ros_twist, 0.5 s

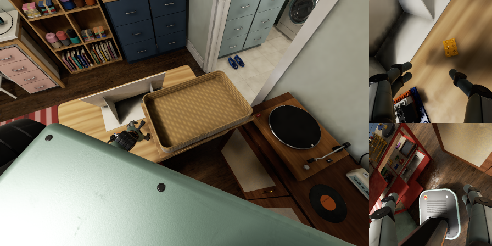R 170 -175 765, 48 34 -81, 0 -92 -39, 126, tips 0 -75 146, 12 74 147, -12 74 147. L 369 386 896, 57 23 -79, -17 -91 -38, 75, tips 0 47 146, 12 -45 147, -12 -46 147. Base. Camera 110 25 1669, 44 17 -88, 37 -93 0

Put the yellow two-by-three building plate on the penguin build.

right_twist: {linear: {x: 0.000, y: -0.001, z: 0.000}, angular: {x: 0.00, y: 0.00, z: 0.00}}
right_gripper: {position: 0.126}
right_thumb: {thumb_x: 0.000, thumb_y: 0.000, thumb_z: 0.000}
right_index: {index_x: 0.000, index_y: 0.000, index_z: 0.000}
right_middle: {middle_x: 0.000, middle_y: 0.000, middle_z: 0.000}
left_twist: {linear: {x: 0.085, y: -0.028, z: 0.004}, angular: {x: -0.24, y: -0.48, z: 0.35}}
left_gripper: {position: 0.075}
left_thumb: {thumb_x: 0.000, thumb_y: 0.000, thumb_z: 0.000}
left_index: {index_x: 0.000, index_y: 0.000, index_z: 0.000}
left_middle: {middle_x: 0.000, middle_y: 0.000, middle_z: 0.000}
cmd_vel: {linear: {x: 0.000, y: 0.000}, angular: {z: 0.000}}
